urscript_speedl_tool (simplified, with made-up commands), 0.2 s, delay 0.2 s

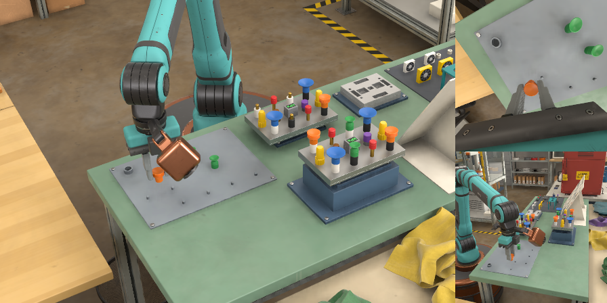R -211 1012 1289, 0 100 0, 95 0 32, 26. Camera 1068, -4 60 80, 100 6 0

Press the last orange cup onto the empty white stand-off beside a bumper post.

speedl(in_tool([0.094, 0.190, -0.041, 0.00, 0.00, 0.00]), a=5)
rq_move(217)
